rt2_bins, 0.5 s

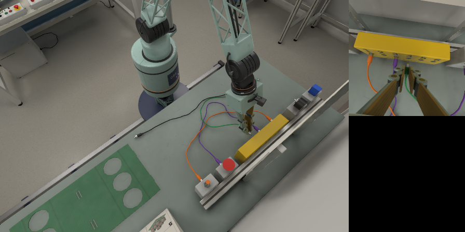R 707 -237 76, 33 -11 -94, -33 -95 0, 12. Base. Camera 703 -707 953, -31 35 -88, 84 54 -8

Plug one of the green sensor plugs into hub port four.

0 130 127 128 128 129 129 255 128 128 128
